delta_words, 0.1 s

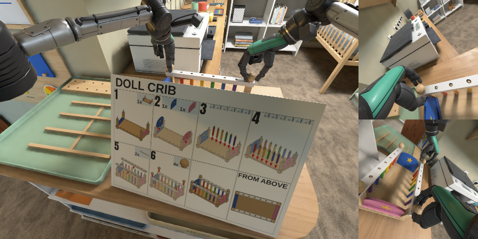R 229 299 486, -1 100 -1, -88 0 48, 20, tips 14 29 124, 24 62 125, 6 65 125, -10 43 56, -22 42 51. L -46 295 574, 0 100 1, 2 1 -100, 34, tips 15 -22 124, 24 -71 125, 6 -71 125, -10 -41 66, -22 -39 59. Base. Head 11 34. Camera 454, -3 71 70, 100 4 0

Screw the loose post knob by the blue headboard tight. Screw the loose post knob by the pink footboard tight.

R right 0 close 14t500501500i500500500m500500500r500500500l501500500 L right 0 open 15t500508500i500491500m500492500r500500500l500500500 B500500500
